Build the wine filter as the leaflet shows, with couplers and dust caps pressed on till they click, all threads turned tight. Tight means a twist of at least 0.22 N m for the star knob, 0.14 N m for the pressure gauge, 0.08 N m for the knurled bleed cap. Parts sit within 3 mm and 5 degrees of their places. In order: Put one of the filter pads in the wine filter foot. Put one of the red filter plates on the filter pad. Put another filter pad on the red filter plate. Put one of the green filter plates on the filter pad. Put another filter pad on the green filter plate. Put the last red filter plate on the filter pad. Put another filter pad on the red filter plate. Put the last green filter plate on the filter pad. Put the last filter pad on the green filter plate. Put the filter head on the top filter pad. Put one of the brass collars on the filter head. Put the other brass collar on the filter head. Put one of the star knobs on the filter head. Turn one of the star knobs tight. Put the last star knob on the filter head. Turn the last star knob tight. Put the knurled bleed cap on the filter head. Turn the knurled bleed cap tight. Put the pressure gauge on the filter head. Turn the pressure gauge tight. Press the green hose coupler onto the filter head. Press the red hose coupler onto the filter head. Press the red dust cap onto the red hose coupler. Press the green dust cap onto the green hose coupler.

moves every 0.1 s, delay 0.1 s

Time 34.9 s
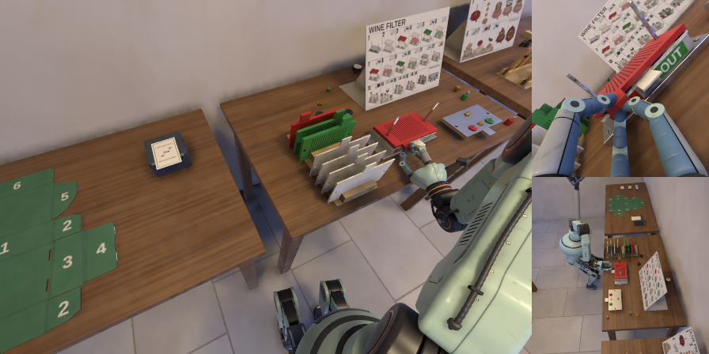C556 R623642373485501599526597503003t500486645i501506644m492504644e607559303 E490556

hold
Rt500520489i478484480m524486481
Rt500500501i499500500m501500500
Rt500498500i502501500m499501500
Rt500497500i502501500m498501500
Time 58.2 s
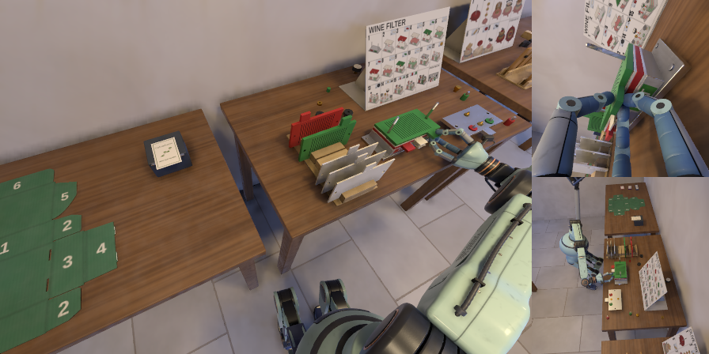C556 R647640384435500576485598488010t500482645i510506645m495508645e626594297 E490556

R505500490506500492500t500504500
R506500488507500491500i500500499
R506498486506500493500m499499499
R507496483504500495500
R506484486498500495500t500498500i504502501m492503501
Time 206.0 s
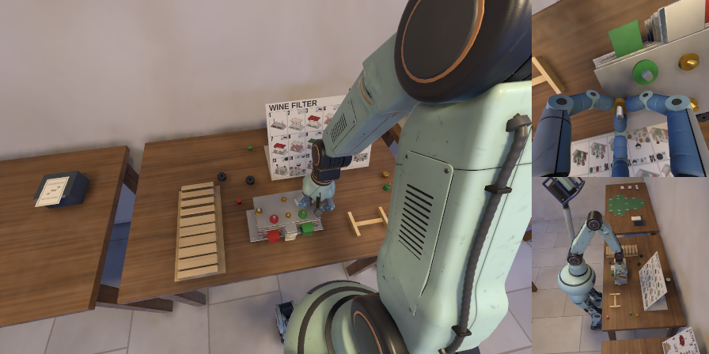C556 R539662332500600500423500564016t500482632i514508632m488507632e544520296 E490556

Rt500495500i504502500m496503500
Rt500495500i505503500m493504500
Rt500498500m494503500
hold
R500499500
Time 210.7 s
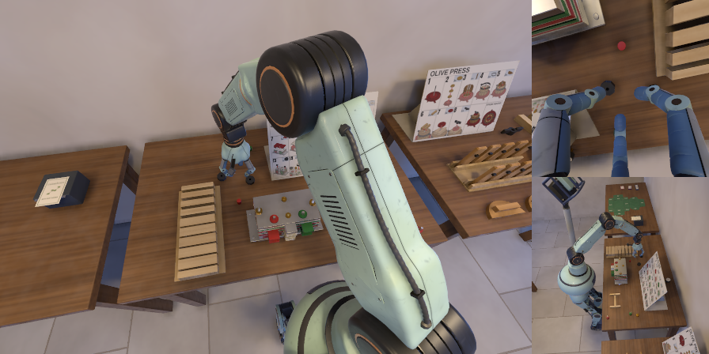C556 R476662364500600499416501554046t500468646i527515647m473515647e514541310 E490556

R475513511500498501500
R474513511
R474513511501499500500
R475514510501498500500
R477515509
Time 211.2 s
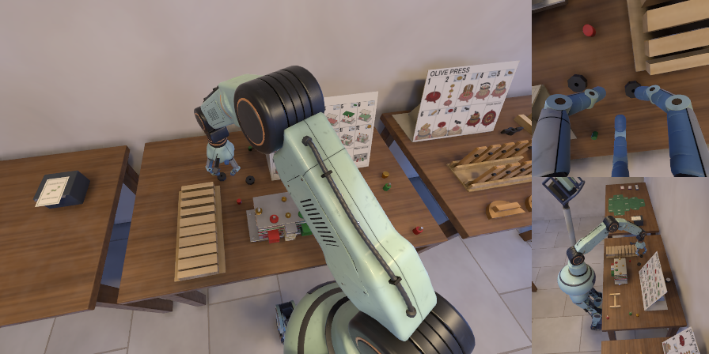C556 R462669371500600500414501551047t500468646i527515647m472516647e506554314 E490556

R482514507500498501500
R489509504
hold
hold
hold
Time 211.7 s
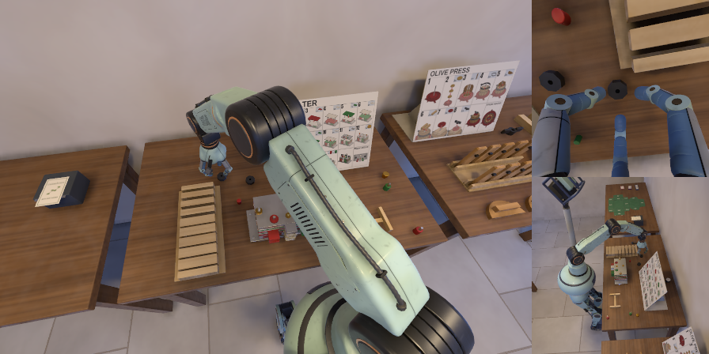C556 R455674373500600499413500549047t500468646i527515647m472516647e501563317 E490556

hold
R501509501501500500500
R503517502
R503520501
R502517501
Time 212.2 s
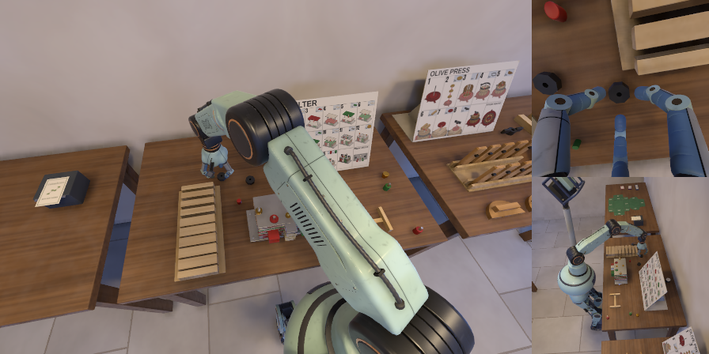C556 R456679373500600500413500549047t500468646i527515647m472516647e501565317 E490556

R501515500
R500514500
R500509500
hold
hold
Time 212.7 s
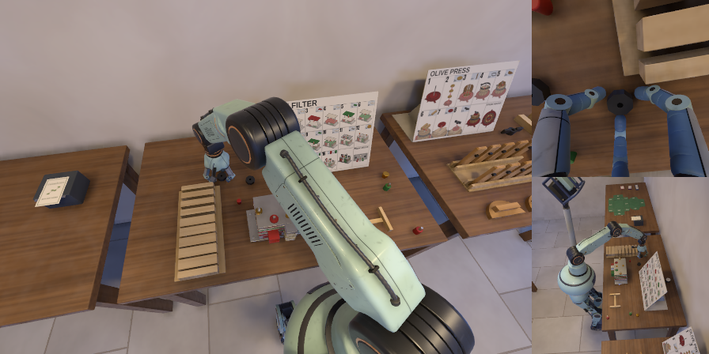C556 R456685374500600500413500549047t500468646i527515647m472516647e500570319 E490556

Rt500505500i496498500m504498500
Rt500510500
Rt500504500i495498500m504497500
Rt500504500i495498500m504497500
Rt500503500i496497500m504497500
Rt500501500i499499500m501500500
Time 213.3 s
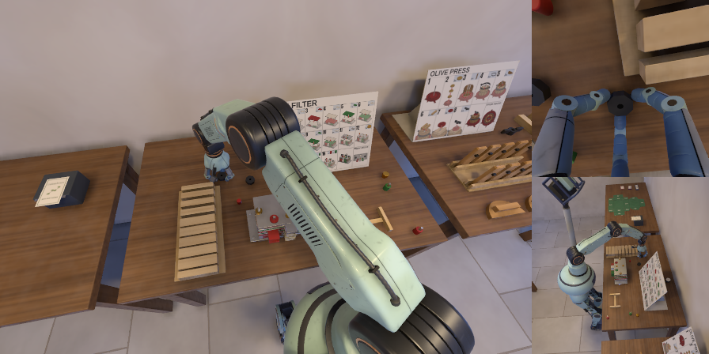C556 R456685374500600500413500549035t500475646i522513647m477513647e500570319 E490556

Rt500505498i492495497m508496497
Rt500511495i485491492m515492492
Rt500514494i481489490m519489490
hold
Ri483491491m517490491
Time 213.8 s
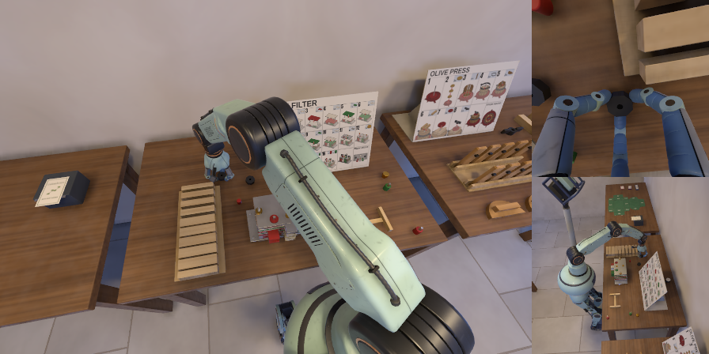C556 R456685374500600500413500549030t500477646i520511646m479512646e500570319 E490556

hold
hold
hold
R506488493500497500500
R513475485500495499500
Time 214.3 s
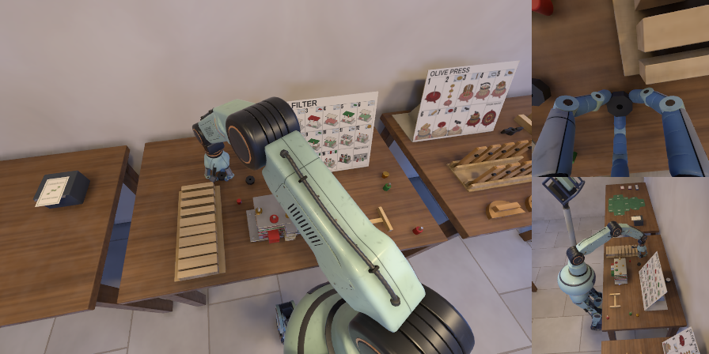C556 R457685373500600500413500549030t500477646i520511646m479511646e500570319 E490556

R520468478500493499500
R525469472499492500500
R527469471499491500500
R527470470499491500500
R527470469499491499500
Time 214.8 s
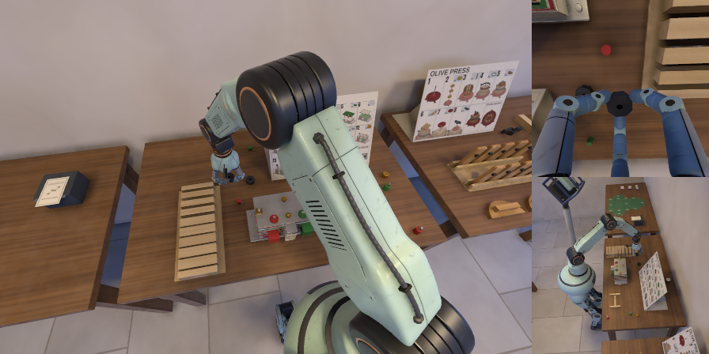C556 R469668360500600500406500535030t500477646i520511646m479511646e507548311 E490556

R527469468500491499500
R526470468500491500500
R526471467499491500500
R526474466499491500500
R526476465499490500500
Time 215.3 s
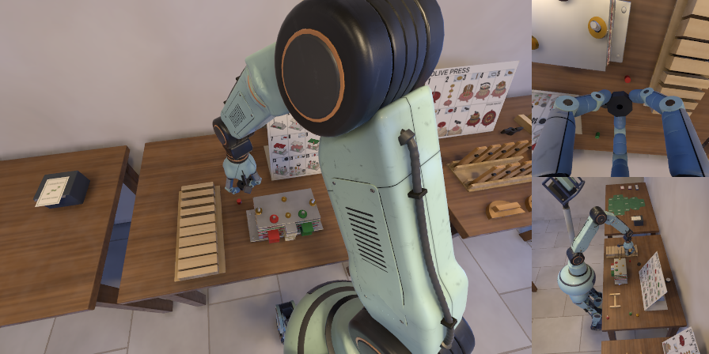C556 R484652342499600501402499518030t500477646i520511646m479511646e519527296 E490556

R524481466499490499500
R522486467500491499500
R516495474500492500500
R511501481499493500500
R505503491499496499500t500514494i484492492
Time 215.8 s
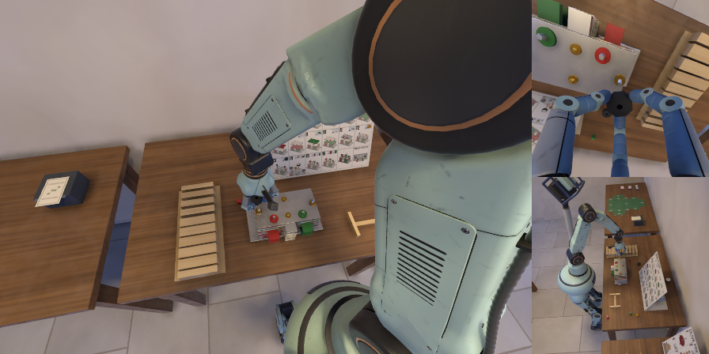C556 R495645325499600501400498501030t500477646i520511646m479511646e530515282 E490556

R501501497
hold
hold
hold
R500501500
R500504500
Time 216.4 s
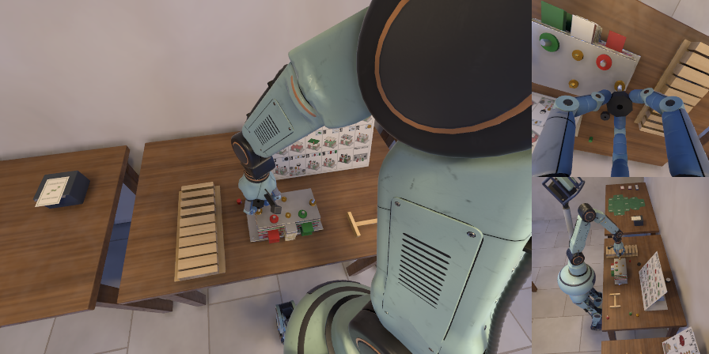C556 R496645323499600500400499499030t500477646i520511646m479511646e531514281 E490556

R500506500
R500506499
R500505499501500500500
R501505499
R501505500
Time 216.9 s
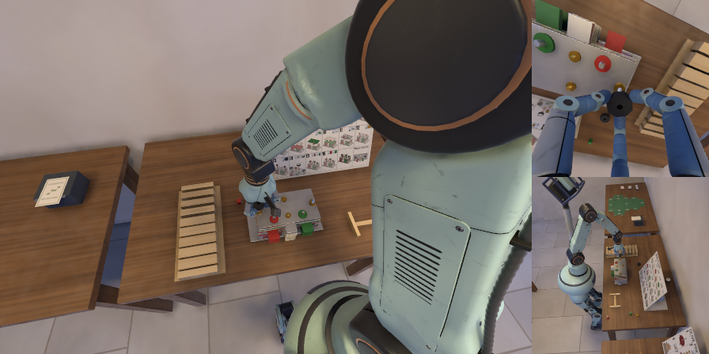C556 R496648323500600501400500499030t500477646i520511646m479511646e530515282 E490556

R500506500
R500505500
R500504500
R500503501
R499502501
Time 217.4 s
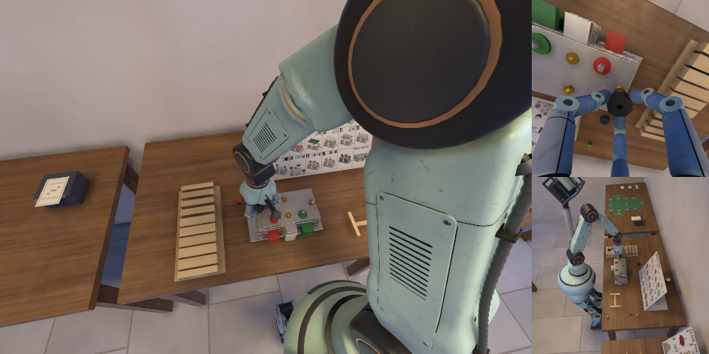C556 R496651323500600501400500499030t500477646i520511646m479511646e528516284 E490556

R499501501
R499501501
R499501501
R500502501
R500503500
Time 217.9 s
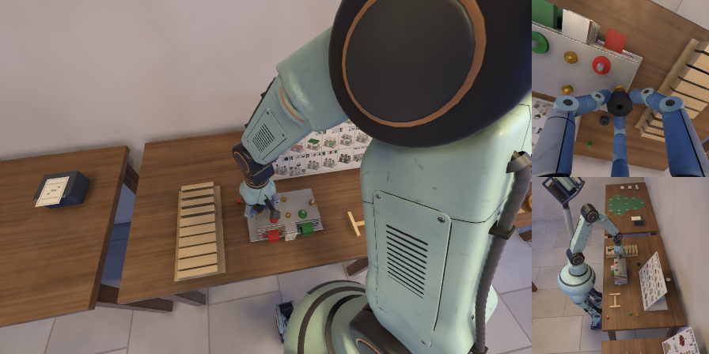C556 R496651323500600501400500499030t500477646i520511646m479511646e528517285 E490556

R500505500
R500506500
R500506500
R500505500
R500505500
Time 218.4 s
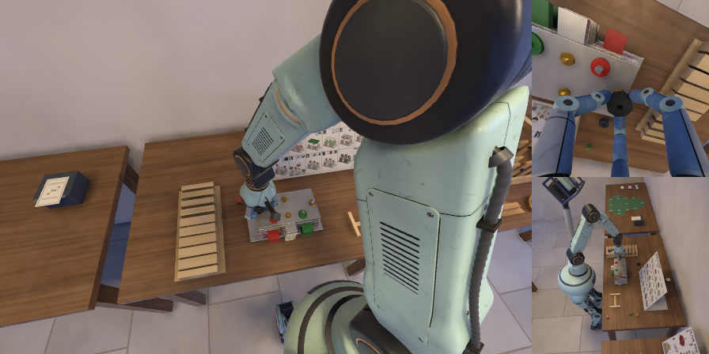C556 R496654323500600501400500499030t500477646i520511646m479511646e527518286 E490556

R500500500
hold
hold
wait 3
R499500501500523500500
R499500501500546500500
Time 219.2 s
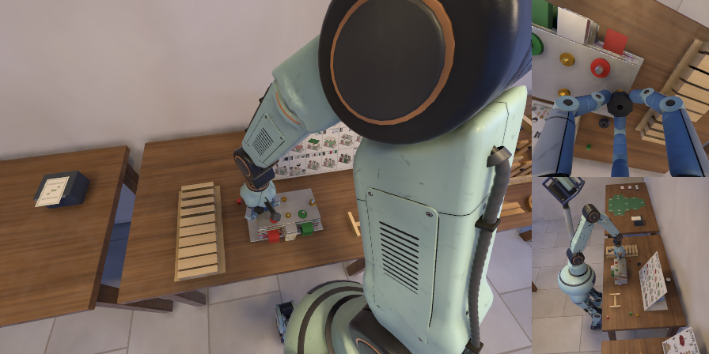C556 R496654323500600501400500499030t500478646i520512646m479512646e526518286 E490556

R500500501500554500500
R500500501500555501500
R500501501500556501500
R500501501499555501500t500514494i483493493m516489492
R501500501499555501500
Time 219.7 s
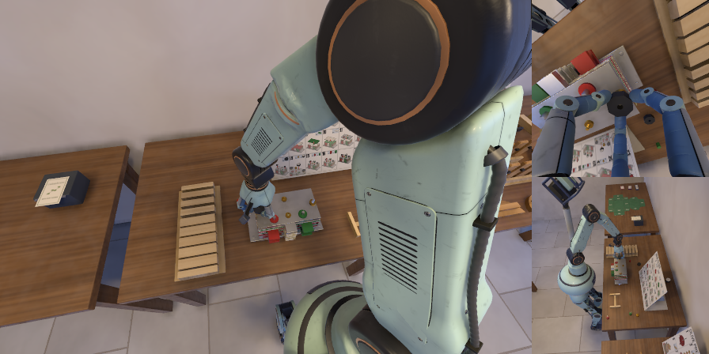C556 R496654323501600501443500582030t500478646i520511646m479512646e526518287 E490556

R501500501500554500500
R501501500500555500500
R501501500500555501500
R501501500500555500500
R501501500500555500500
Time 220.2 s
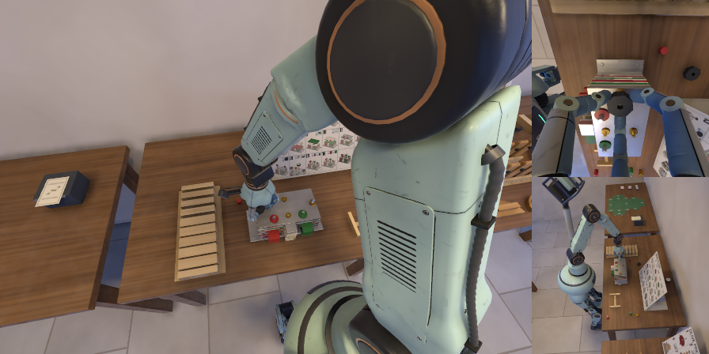C556 R496654323500600500542500591030t500478646i520512646m479512646e526519287 E490556

R501501500500554500500
R501501499500555500500
R501501499500556500500
R501501499500556500500t500511495i487494494m512492494
R500501499500556500500t500504499i495498499m504497499
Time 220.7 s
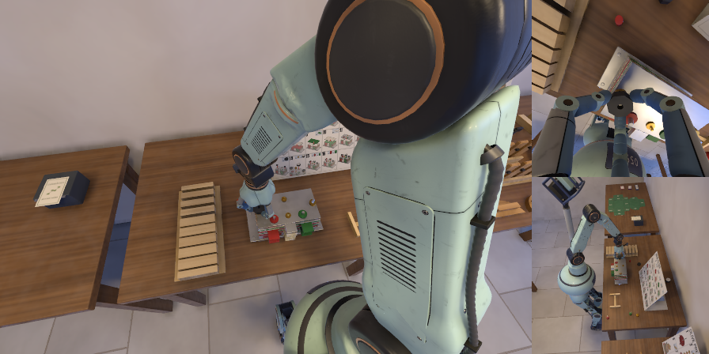C556 R496654324500600500600500509030t500478646i520512646m479512646e526519287 E490556

R500501499500547500500t500499500i501500500m499500500
R500501499500508500500t500497500i502502500m497501500
R500501499500465500500t500496500i502502500m497501500
R500501499500445500500
R500500500500441500500
